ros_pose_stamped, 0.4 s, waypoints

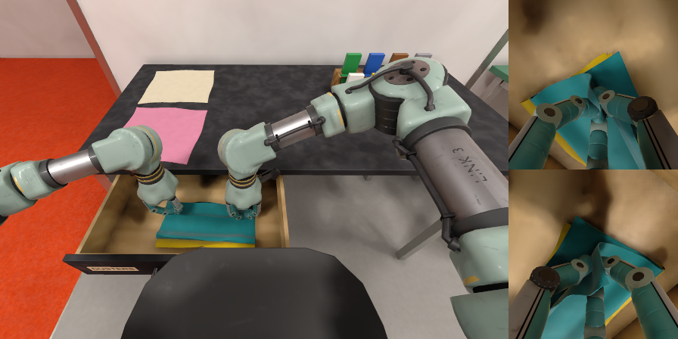R 412 28 725, 0 1 -100, -100 0 0, 0, tips 0 -7 148, 4 3 147, -5 6 148. L 423 234 725, 0 0 -100, 100 -1 0, 1, tips 0 6 147, -6 -5 141, -12 1 148. Base. Head 0 49. Camera 104 2 1260, 66 0 -75, 0 -100 0
right_pose: {position: {x: 0.4119, y: 0.0278, z: 0.7255}, orientation: {x: -0.708, y: 0.707, z: 0.002, w: 0.002}}
right_gripper: {position: 0.0000}
right_thumb: {thumb_x: 0.0000, thumb_y: -0.0066, thumb_z: 0.1484}
right_index: {index_x: 0.0044, index_y: 0.0031, index_z: 0.1471}
right_middle: {middle_x: -0.0050, middle_y: 0.0060, middle_z: 0.1484}
left_pose: {position: {x: 0.4232, y: 0.2337, z: 0.7252}, orientation: {x: 0.710, y: 0.704, z: 0.000, w: 0.002}}
left_gripper: {position: 0.0011}
left_thumb: {thumb_x: 0.0000, thumb_y: 0.0055, thumb_z: 0.1471}
left_index: {index_x: -0.0064, index_y: -0.0048, index_z: 0.1414}
left_middle: {middle_x: -0.0120, middle_y: 0.0010, middle_z: 0.1480}
base: {forward: 0.0000, left: 0.0000, turn_left: 0.000}
head: {pan: 0.001, tilt: 0.849}

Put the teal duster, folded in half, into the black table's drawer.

right_pose: {position: {x: 0.4161, y: 0.0275, z: 0.7140}, orientation: {x: -0.707, y: 0.707, z: 0.001, w: 0.002}}
right_gripper: {position: 0.0420}
right_thumb: {thumb_x: 0.0000, thumb_y: 0.0233, thumb_z: 0.1283}
right_index: {index_x: -0.0275, index_y: -0.0158, index_z: 0.1176}
right_middle: {middle_x: 0.0278, middle_y: -0.0162, middle_z: 0.1176}
left_pose: {position: {x: 0.4281, y: 0.2344, z: 0.7131}, orientation: {x: 0.709, y: 0.705, z: 0.001, w: 0.002}}
left_gripper: {position: 0.0366}
left_thumb: {thumb_x: 0.0000, thumb_y: -0.0217, thumb_z: 0.1279}
left_index: {index_x: -0.0247, index_y: 0.0144, index_z: 0.1210}
left_middle: {middle_x: 0.0251, middle_y: 0.0142, middle_z: 0.1177}
